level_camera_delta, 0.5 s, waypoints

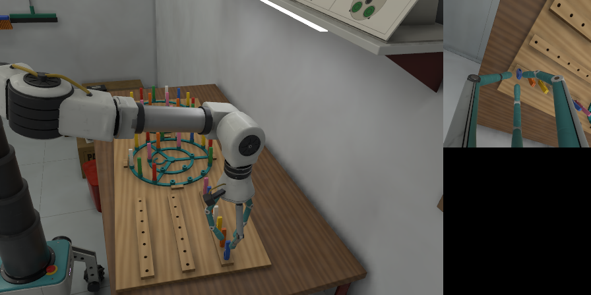R 66 666 627, 0 100 0, -24 0 97, 27, tips 0 -20 199, 18 10 199, -17 10 200. Base. Camera 769, 4 54 84, 100 -7 0

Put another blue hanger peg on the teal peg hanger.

R499527501499502500500t500500500i500500500m500500500 B500500500
